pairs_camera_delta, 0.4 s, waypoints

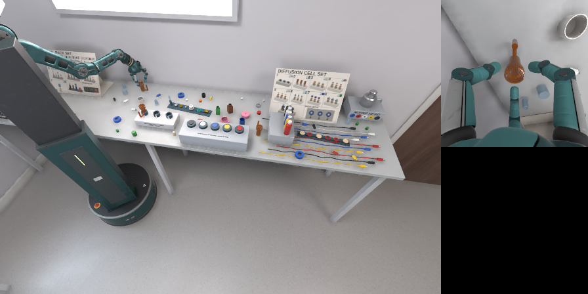R -593 -481 1561, 3 62 78, -84 44 -31, 56, tips 0 -36 152, 32 18 152, -31 18 152. Base. Camera 986, -3 -62 -79

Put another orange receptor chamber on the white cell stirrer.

position x=+0 y=+6 z=+8 rotation rx=+0.1 ry=+0.1 rz=+0.0 grip=+1 thumb thumb_x=+0 thumb_y=+0 thumb_z=+0 index index_x=+0 index_y=+0 index_z=+0 middle middle_x=+0 middle_y=+1 middle_z=+0 | base forward=+0 left=+0 turn_left=+0.0
